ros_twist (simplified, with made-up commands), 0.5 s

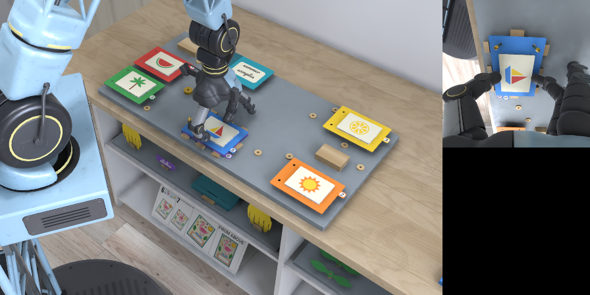R 463 173 45, 0 0 -100, 84 54 0, 60, tips 0 -42 168, 30 106 171, 0 41 171, -30 106 171. Camera 183 -741 973, 21 66 -72, 95 -31 0

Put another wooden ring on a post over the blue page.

twist: {linear: {x: 0.028, y: -0.036, z: 0.044}, angular: {x: 0.02, y: -0.01, z: 0.30}}
gripper: {position: 0.037}
thumb: {thumb_x: 0.000, thumb_y: 0.022, thumb_z: -0.022}
index: {index_x: 0.000, index_y: 0.023, index_z: -0.019}
middle: {middle_x: 0.000, middle_y: -0.027, middle_z: -0.023}
ring: {ring_x: 0.000, ring_y: 0.024, ring_z: -0.019}
